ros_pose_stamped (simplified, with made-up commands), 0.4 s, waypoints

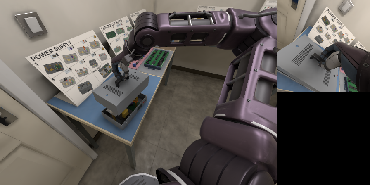R 445 -159 222, 0 1 -100, 90 43 0, 9, tips 13 28 104, 20 50 105, 5 50 105, -9 35 47, -18 35 43. Base. Head -31 46. Camera 120 -44 481, 60 -36 -72, -51 -86 0
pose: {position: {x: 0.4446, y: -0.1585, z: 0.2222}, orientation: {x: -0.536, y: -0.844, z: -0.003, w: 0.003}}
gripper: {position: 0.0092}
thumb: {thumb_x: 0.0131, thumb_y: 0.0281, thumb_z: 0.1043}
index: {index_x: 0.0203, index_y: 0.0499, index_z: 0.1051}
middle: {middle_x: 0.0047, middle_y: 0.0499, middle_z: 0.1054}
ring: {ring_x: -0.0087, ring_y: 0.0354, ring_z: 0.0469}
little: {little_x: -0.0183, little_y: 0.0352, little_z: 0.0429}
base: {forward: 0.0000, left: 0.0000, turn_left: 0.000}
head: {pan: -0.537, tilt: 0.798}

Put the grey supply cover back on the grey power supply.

pose: {position: {x: 0.4454, y: -0.1594, z: 0.2148}, orientation: {x: -0.532, y: -0.847, z: -0.003, w: 0.004}}
gripper: {position: 0.0000}
thumb: {thumb_x: 0.0149, thumb_y: 0.0445, thumb_z: 0.0984}
index: {index_x: 0.0190, index_y: 0.0422, index_z: 0.1024}
middle: {middle_x: 0.0044, middle_y: 0.0422, middle_z: 0.1020}
ring: {ring_x: -0.0084, ring_y: 0.0351, ring_z: 0.0468}
little: {little_x: -0.0180, little_y: 0.0352, little_z: 0.0430}
base: {forward: -0.0001, left: 0.0001, turn_left: 0.000}
